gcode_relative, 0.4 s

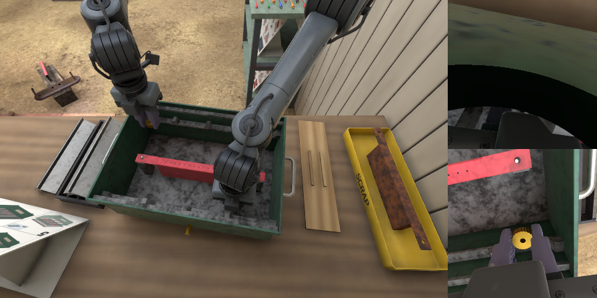R 209 -210 170, 0 0 -100, -8 -100 0, 24. L 369 25 48, 0 0 -100, -9 -100 0, 24. Base. Camera 558 24 640, -51 -6 -86, -9 100 -1

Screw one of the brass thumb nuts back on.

T1 G91 G1 X22.9 Y-4.8 Z0.8 A0.0 B0.0 C0.0 S0.0
T2 G91 G1 X-0.1 Y0.0 Z18.8 A0.0 B0.0 C0.0 S0.4
